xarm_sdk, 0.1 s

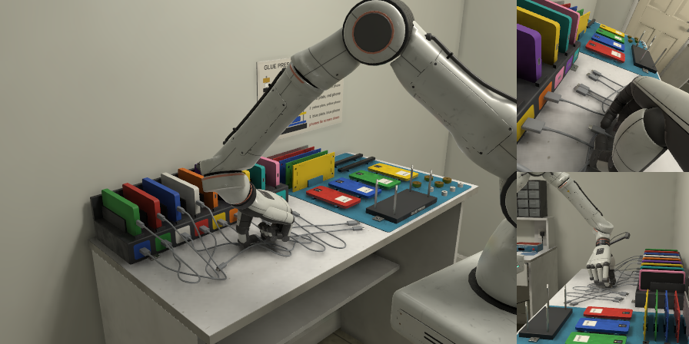R 625 162 -2, 26 -4 -97, 2 -100 4, 2, tips 24 49 154, 25 84 157, 9 62 106, -14 57 94, -30 55 85. Base. Camera -288 748 572, 79 -51 -34, -55 -84 -2
arm.set_servo_cartesian([624.9, 162.1, -1.7, 177.4, -14.8, 1.5])
arm.set_gripper_position(15)
arm.move_thumb(24.4, 49.3, 154.5)
arm.move_index(25.4, 84.3, 156.9)
arm.move_middle(9.3, 61.8, 105.7)
arm.move_ring(-14.0, 57.2, 93.8)
arm.move_little(-30.4, 55.3, 84.6)
base.move(0.0, 0.0, 0.0)

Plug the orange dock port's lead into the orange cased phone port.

arm.set_servo_cartesian([627.4, 162.1, -3.7, 177.2, -14.7, 1.5])
arm.set_gripper_position(2)
arm.move_thumb(24.5, 52.6, 154.9)
arm.move_index(26.4, 79.3, 156.9)
arm.move_middle(9.2, 62.0, 106.0)
arm.move_ring(-14.0, 57.3, 93.8)
arm.move_little(-29.6, 55.2, 84.2)
base.move(0.1, 0.0, 0.0)
